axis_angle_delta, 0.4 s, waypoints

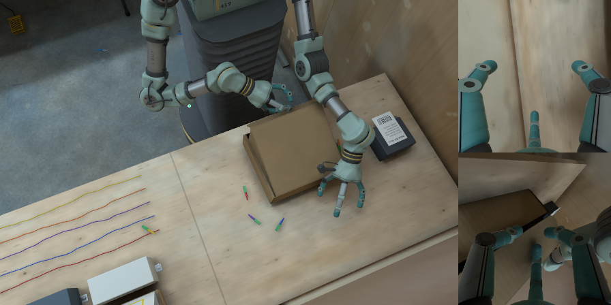R 409 60 129, 52 72 -46, 5 52 85, 34, tips 0 -32 148, 23 13 146, -12 12 142. L 772 83 93, 65 -41 -64, -76 -37 -54, 132, tips 0 74 147, 65 -37 147, -64 -37 147. Base. Camera 860 -332 1243, -31 12 -94, 37 93 0

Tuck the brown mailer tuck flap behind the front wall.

right position: 1.2 1.0 0.0; rotation: 0.52 0.36 -0.77 19.0; gripper: 4.9; thumb: 0.0 0.4 -0.2; index: 0.2 0.1 0.0; middle: -2.5 0.7 0.7
left position: -0.2 -0.1 -0.2; rotation: 0.18 0.79 -0.58 0.4; gripper: 13.5; thumb: 0.0 0.4 -0.2; index: 0.0 0.0 0.0; middle: 0.0 -0.1 0.0
base: 0.0 0.0 0.0
